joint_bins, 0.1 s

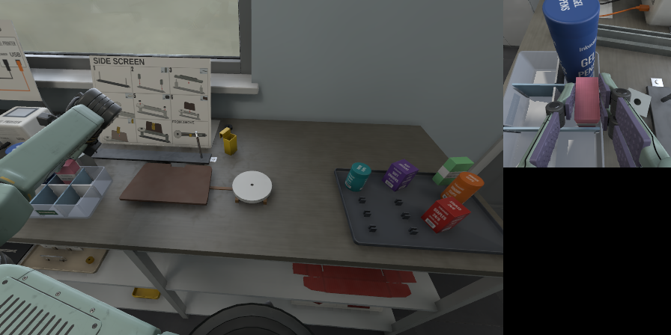R joints -80 100 91 85 128 93 -93, 688 529 97, 1 75 -66, 100 -1 0, 27. Torso joints 556. Base. Head 0 44. Camera 238 0 509, 72 0 -69, 0 -100 0

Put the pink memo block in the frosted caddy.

128 128 128 128 128 128 128 91 128 128 128 128 128 128
